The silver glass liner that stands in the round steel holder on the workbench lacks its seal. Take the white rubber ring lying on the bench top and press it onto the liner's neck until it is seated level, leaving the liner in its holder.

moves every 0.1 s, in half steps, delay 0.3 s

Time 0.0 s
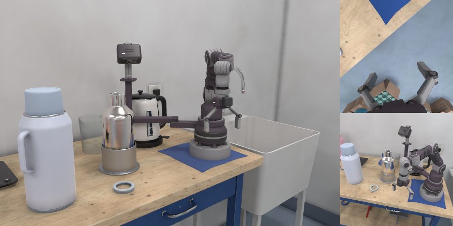C513 R541561477505600497595496530092e539508524

hold
R490504498496494504500
R476508497492484510500
R452514496485470519500
R432520493479456527500
R412526492476444535500
R399530491474434539500
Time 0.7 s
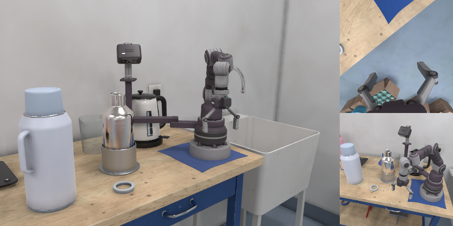C513 R539562477502600495594500535092e539508525

R392534493476430543500
R390536495478426545500
R388538499482426547500
R388540501488424547500
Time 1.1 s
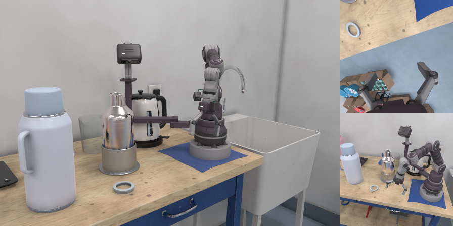C513 R525566475487597480576523561092e537505529

R388542503496426548500
R388546505502426550500
R388548505511426552500
R388552507517428551500
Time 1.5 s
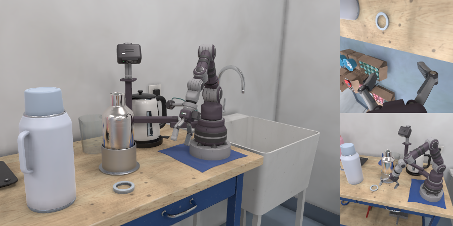C513 R507572475474589463536544582092e533505531

R390554507523430551500
R394558507527430551500
R406558503530434549500
R418556500530438545500
